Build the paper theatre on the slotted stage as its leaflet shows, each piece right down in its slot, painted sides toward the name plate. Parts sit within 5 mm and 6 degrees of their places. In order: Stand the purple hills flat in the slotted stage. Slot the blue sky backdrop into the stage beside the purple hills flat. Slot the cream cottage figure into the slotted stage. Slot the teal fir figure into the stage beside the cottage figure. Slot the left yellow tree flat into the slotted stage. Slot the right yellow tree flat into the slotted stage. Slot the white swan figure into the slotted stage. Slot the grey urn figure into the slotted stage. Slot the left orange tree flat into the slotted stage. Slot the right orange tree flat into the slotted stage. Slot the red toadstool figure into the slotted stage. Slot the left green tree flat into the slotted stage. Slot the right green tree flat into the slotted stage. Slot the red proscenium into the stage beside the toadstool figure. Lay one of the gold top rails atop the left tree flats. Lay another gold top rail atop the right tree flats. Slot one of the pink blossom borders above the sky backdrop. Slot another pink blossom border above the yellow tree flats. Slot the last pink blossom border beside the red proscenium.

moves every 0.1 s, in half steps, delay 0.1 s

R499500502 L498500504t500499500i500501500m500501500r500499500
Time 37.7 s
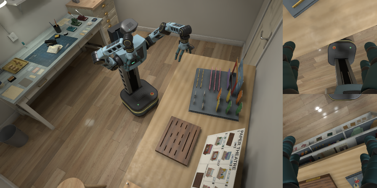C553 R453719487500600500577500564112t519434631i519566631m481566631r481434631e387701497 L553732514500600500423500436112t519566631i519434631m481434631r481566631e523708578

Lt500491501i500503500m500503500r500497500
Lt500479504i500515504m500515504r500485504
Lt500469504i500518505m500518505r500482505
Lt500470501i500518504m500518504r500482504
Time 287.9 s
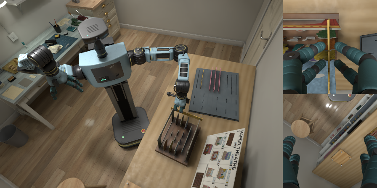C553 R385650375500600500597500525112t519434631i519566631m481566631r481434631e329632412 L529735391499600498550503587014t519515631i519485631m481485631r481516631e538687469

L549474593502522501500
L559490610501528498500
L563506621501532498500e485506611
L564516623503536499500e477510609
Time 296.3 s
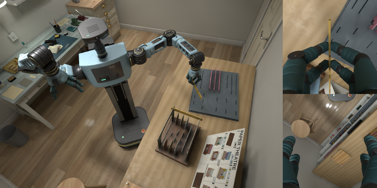C553 R385650375500600500597500525112t519434631i519566631m481566631r481434631e330632412 L559735443501600501598499521000t519506630i519493631m481493630r481507630e525687513

L429464383498466499500
L427468382497466501500
L427474382499466502500
L428478380499466502500
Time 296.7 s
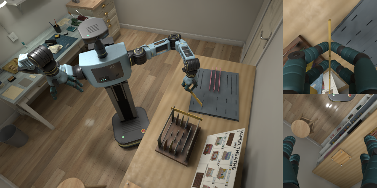C553 R385650375500600500597500525112t519434631i519566631m481566631r481434631e330632412 L547729424501600501592498540000t519506630i519493631m481493630r481507630e532686500

L428482380500466500500
L428486380498466499500
L428488380498468499500
L428490380498468499500e497496374
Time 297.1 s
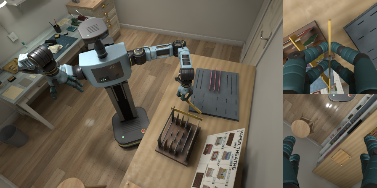C553 R385650375500600500597500525112t519434631i519566631m481566631r481434631e330632412 L536727404501600502582498557000t519506630i519493631m481493630r481507630e537687480

L429492378498470499500e487490372
L429492378498470499500
L429494378498470499500
L430498379498472499500
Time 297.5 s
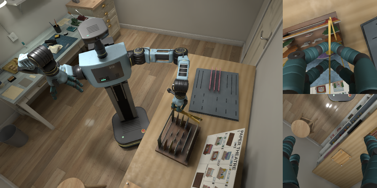C553 R385650375500600500597500525112t519434631i519566631m481566631r481434631e329632412 L525726384500600503571498570000t519506630i519493631m481493630r481507630e536686459

L430502379498474499500
L430504379496476498500
L431506382496478498500
L434510387496480498500
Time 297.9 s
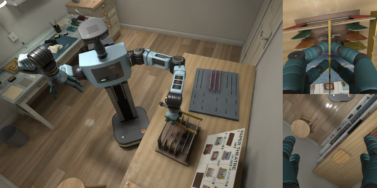C553 R385650375500600500597500525112t519434631i519566631m481566631r481434631e329632412 L514726363500600503560498580000t519506630i519493631m481493630r481507630e528685439

L439514395496482498500
L448518410497486497500
L459520430497490497500
L475520455496494498500
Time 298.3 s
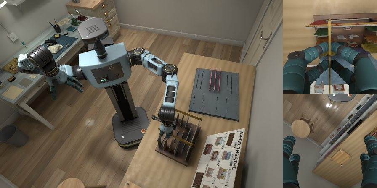C553 R385650375500600500597500525112t519434631i519566631m481566631r481434631e329632412 L504728346500600503552497585000t519506630i519493631m481493630r481507630e515684422

L488520476496496498500
L497514490
hold
hold
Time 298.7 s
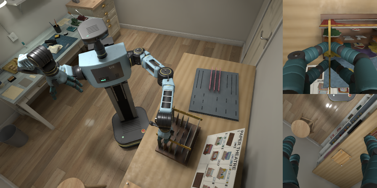C553 R385650375500600500597500525112t519434631i519566631m481566631r481434631e329632412 L501731341501600502550498587000t519506630i519493631m481493630r481507630e508685417

hold
L499500502
hold
L500502504
L503508503
L503514503502500501500
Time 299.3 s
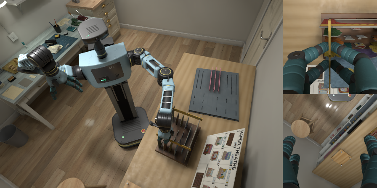C553 R385650375500600500597500525112t519434631i519566631m481566631r481434631e329632412 L501732341501600502550498587000t519506630i519493631m481493630r481507630e508685417

L503518503
L501520503i500522487r500481490
L498520504
L498520504
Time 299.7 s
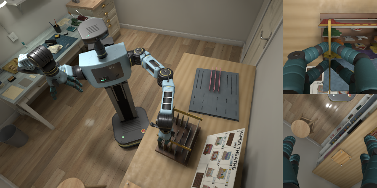C553 R385650375500600500597500525112t519434631i519566631m481566631r481434631e329632412 L502735341500600503550498587000t519506630i519493631m481493630r481507630e508686416

L498520504
L498518504
L499516502
L499512502
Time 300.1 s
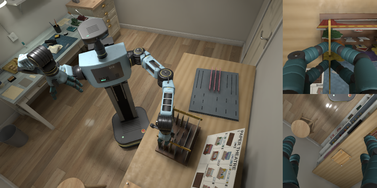C553 R385650375500600500597500525112t519434631i519566631m481566631r481434631e329632412 L502738341500600503550497587000t519506630i519493630m481493630r481507630e508688417

L499510502
L498510504
L498508504
L498506504
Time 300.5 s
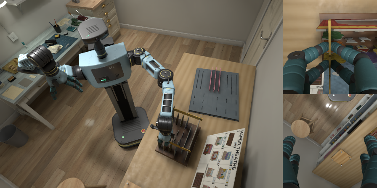C553 R385650375500600500597500525112t519434631i519566631m481566631r481434631e329632412 L502740341500600503550498587000t519506630i519493630m481493630r481507630e508689417

hold
hold
Lt500490495i500517491m500516492r500486493
Lt500496499i500506498m500505498r500495498
Lt500501500i500499500m500499500r500501500
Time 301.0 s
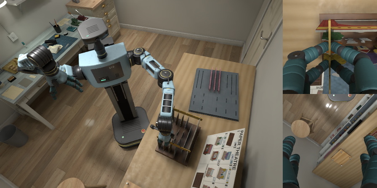C553 R385650375500600500597500525112t519434631i519566631m481566631r481434631e329632412 L502741341501600502550498587000t519506630i519493631m481493630r481507630e508689417

Lt500503500i500497500m500497500r500503500
Lt500505500i500495500m500495500r500505500
Lt500508500i500493500m500493500r500507500
Lt500506500i500495500
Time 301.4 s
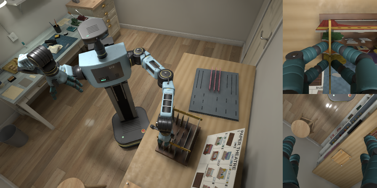C553 R385650375500600500597500525112t519434631i519566631m481566631r481434631e329632412 L502741341500600503550498587005t519511631i519489631m481489630r481511631e508689417

hold
hold
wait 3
L500500504
hold
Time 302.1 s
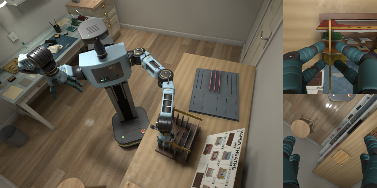C553 R385650375500600500597500525112t519434631i519566631m481566631r481434631e329632412 L502741341500600503550498587014t519515631i519485631m481484631r481516631e508689417

L501500507
hold
hold
hold
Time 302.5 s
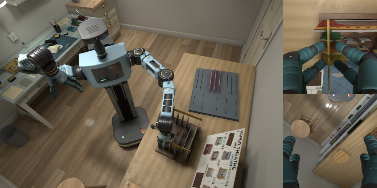C553 R385650375500600500597500525112t519434631i519566631m481566631r481434631e329632412 L502741342501600502550498587014t519515631i519485631m481484631r481516631e509689417

hold
L499486502
L498472504
L503452510500502500500
L507440520500506500500
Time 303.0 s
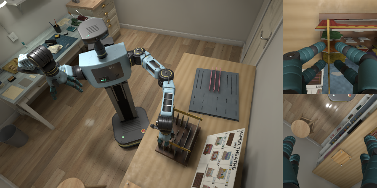C553 R385650375500600500597500525112t519434631i519566631m481566631r481434631e329632412 L502739342500600502550498587014t519515631i519485631m481484631r481516631e509689417

L521434543499512502500
L538436567499518502500
L553448593500524500500
L563460610500530500500
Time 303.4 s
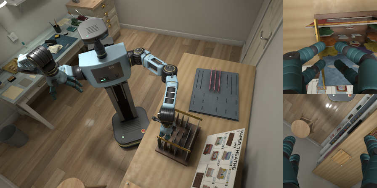C553 R385650375500600500597500525112t519434631i519566631m481566631r481434631e329632412 L506729349500600501556499583014t519515631i519485631m481484631r481516631e515685422

L566476620502534501500
L569490623502536501500
L567502622502534501500
L566510620502532501500
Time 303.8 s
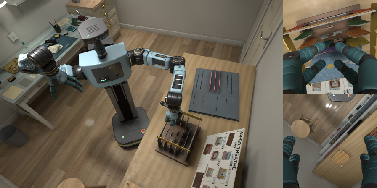C553 R385650375500600500597500525112t519434631i519566631m481566631r481434631e329632412 L517725367501600500570499571014t519515631i519485631m481484631r481516631e528685438

L561512611504528502500
L553512597504524502500
L542510577502516501500
L532508558502510501500
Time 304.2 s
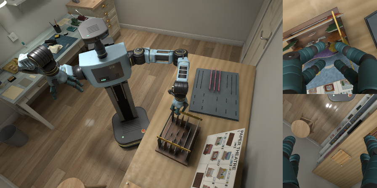C553 R385650375500600500597500525112t519434631i519566631m481566631r481434631e329632412 L527727384501600501581499559014t519515631i519485631m481484631r481516631e536686457

L520504536502506501500
hold
hold
hold
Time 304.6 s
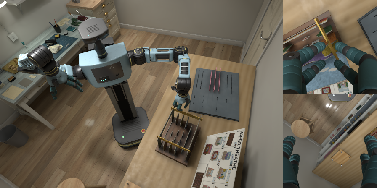C553 R385650375500600500597500525112t519434631i519566631m481566631r481434631e329632412 L530728390500600501583499556014t519515631i519485631m481484631r481516631e537687464

hold
hold
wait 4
B501504500
B503515500
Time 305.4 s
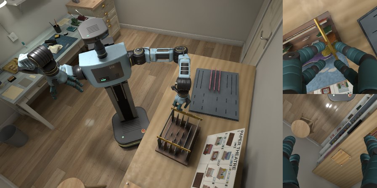C553 R385650375500600500597500525112t519434631i519566631m481566631r481434631e329632412 L530728390500600501583499556014t519515631i519485631m481484631r481516631e537687464

L499500502 B506529499
B508538499
B509541499
B508536499
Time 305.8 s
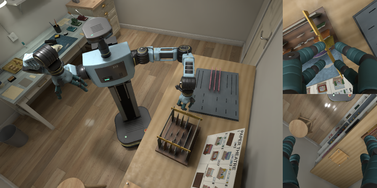C553 R394650375501600500597499525112t519434631i519566631m481566631r481434631e341632413 L540727390501600502583499556014t519515631i519485631m481484631r481516631e548687464

B506524499
hold
hold
hold
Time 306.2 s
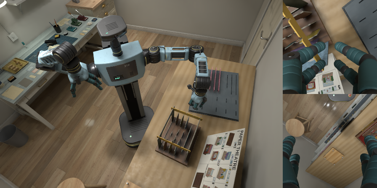C553 R409650376499600500597501524112t519434631i519566631m481566631r481434631e350633413 L554729390499600501583500556014t519515631i519485631m481484631r481516631e559687464

hold
hold
hold
hold
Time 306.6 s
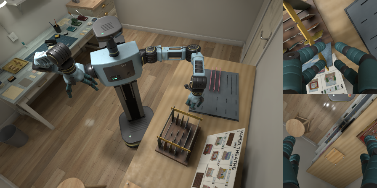C553 R405650376500600500597500524112t519434631i519566631m481566631r481434631e351632413 L551728390500600501583499556014t519515631i519485631m481484631r481516631e558687464

hold
hold
L502502516500502500500
L518512531500504500500
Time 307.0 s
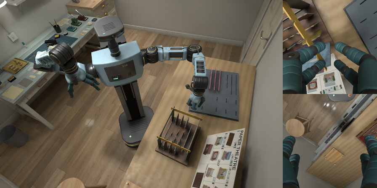C553 R406650376500600500597500524112t519434631i519566631m481566631r481434631e351632413 L551728390500600501583499556014t519515631i519485631m481484631r481516631e559687464

L533522552500508500500
L542530571500512500500
L550536589500518500500
L557538603500522500500
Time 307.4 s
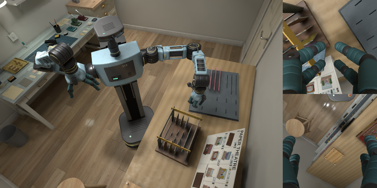C553 R407650376500600500597500524112t519434631i519566631m481566631r481434631e351632413 L556731397500600501585499553014t519515631i519485631m481484631r481516631e559687472

L560540613500526500500
L563540616500530500500
L564540619500532500500
L566540620500534500500
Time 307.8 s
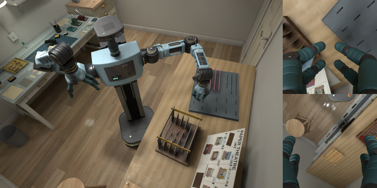C553 R406650376500600500597500524112t519434631i519566631m481566631r481434631e351632413 L566738414500600501592500540014t519515631i519485631m481484631r481516631e557687490

R497500501 L566540620500536500500e465494587
L564540619501538498500
L564540619501538498500
L565542617501538498500
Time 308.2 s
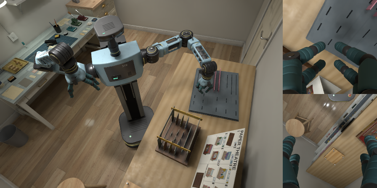C553 R407650376500600500597500524112t519434631i519566631m481566631r481434631e351632413 L577745433500600500598500521014t519515631i519485631m481484631r481516631e551685505

L565542617501536498500
L565544617500536500500e470498542
L565544617500536500500e472502536
L565546617501536498500e477508530
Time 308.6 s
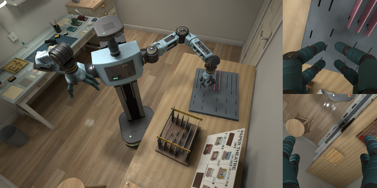C553 R407650376500600500597500524112t519434631i519566631m481566631r481434631e351632413 L588752452500600500600500500014t519515631i519485631m481484631r481516631e546684514

L563546616501534498500
L561548615501530498500
L559550610501526498500
L554550600501522498500
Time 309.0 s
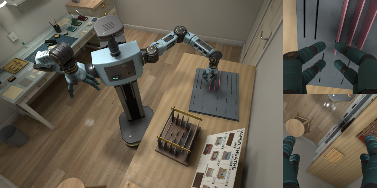C553 R407650376500600500597500524112t519434631i519566631m481566631r481434631e351632413 L599760470499600500598501481014t519515631i519485631m481484631r481516631e543685518

L546548583501518498500
L536542564501514498500
L522536541
L511528522501506498500
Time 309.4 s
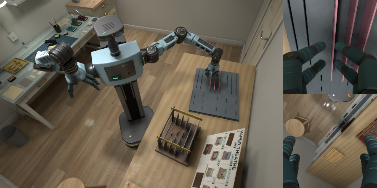C553 R407650376500600500597500524112t519434631i519566631m481566631r481434631e351632413 L607768485499600499595501470014t519515631i519485631m481484631r481516631e543687517

L503516510
Le497508501
L499502502501500498500
hold
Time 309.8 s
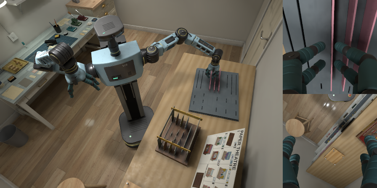C553 R407650376500600500597500524112t519434631i519566631m481566631r481434631e351632413 L609772488499600500595500468014t519515631i519485631m481484631r481516631e544688517

hold
hold
L501500498
L503502497
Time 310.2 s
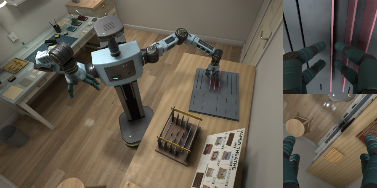C553 R407650376500600500597500524112t519434631i519566631m481566631r481434631e351633413 L609773488500600500595500468014t519515631i519485631m481484631r481516631e544689517

L503510497
L502520501
L499530502
L497532501
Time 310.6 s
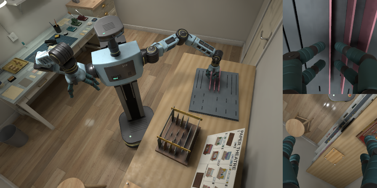C553 R407650376500600500597500524112t519434631i519566631m481566631r481434631e351633413 L610775488500600500595500468014t519515631i519485631m481484631r481516631e545690515

L497522501
L497512501
hold
hold
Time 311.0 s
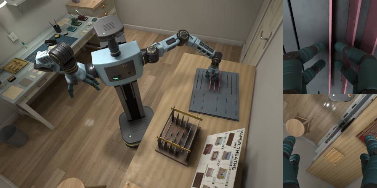C553 R407650376500600500597500524112t519434631i519566631m481566631r481434631e351633413 L610779488500600500595500468014t519515631i519485631m481484631r481516631e546691514

hold
Lt500496500i500505500m500504500r500496500
hold
Lt500496500r500496500
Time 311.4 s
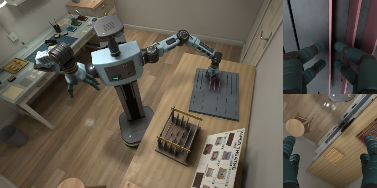C553 R407650376500600500597500524112t519434631i519566631m481566631r481434631e351633413 L610779488500600500595500468011t519514631i519487631m481486631r481514631e546691514

Lt500496500i500505500m500504500r500496500
Lt500496500i500505500m500504500r500496500
Lt500496500r500496500
Lt500496500i500505500m500504500r500496500
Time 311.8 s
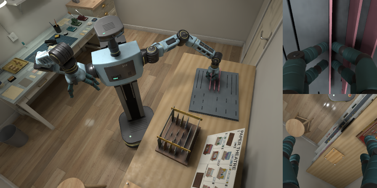C553 R407650376500600500597500524112t519434631i519566631m481566631r481434631e351633413 L610779488500600500595500468001t519509631i519492631m481490631r481510631e546691514

Lt500501500i500500499m500504500r500496500
Lt500499500i500502499m500499500r500499500
Lt500494497i500510495m500507496r500492496
Lt500488494i500518491m500515492r500484491
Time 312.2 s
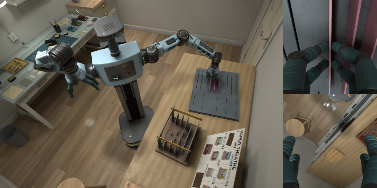C553 R407650376500600500597500524112t519434631i519566631m481566631r481434631e351633413 L610779488500600500595500468001t519509631i519492631m481491631r481508631e546691514

Lt500485492i500524487m500521488r500479488
Lm500520489
hold
Li500522488
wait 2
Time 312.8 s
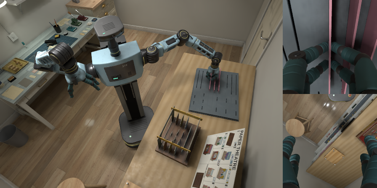C553 R407650376500600500597500524112t519434631i519566631m481566631r481434631e351633413 L610779488500600500595500468000t519507630i519493631m481493630r481507630e546691514

L497490501
L497482501
L497474501
L497468501
L499464502
